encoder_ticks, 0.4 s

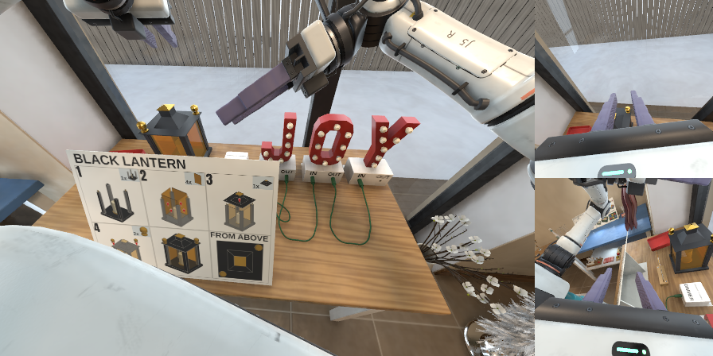R joints 94 1 -74 61 -39 78 -29, 389 191 331, -52 71 -48, 83 26 -50, 56. L joints 121 72 -87 120 -124 96 -112, 518 429 400, 75 43 -50, 50 -87 0, 34. Torso joints 281. Base. Head 21 48. Camera 143 28 489, 62 25 -74, 37 -93 0
3120,2065,1208,2746,1601,2939,1720,56,3430,2864,1053,3418,638,3141,772,34,281,0,0,2048,2292,2595

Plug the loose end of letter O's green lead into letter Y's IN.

3127,2073,1210,2741,1600,2956,1718,56,3430,2863,1053,3418,638,3142,772,34,281,0,0,2048,2292,2595
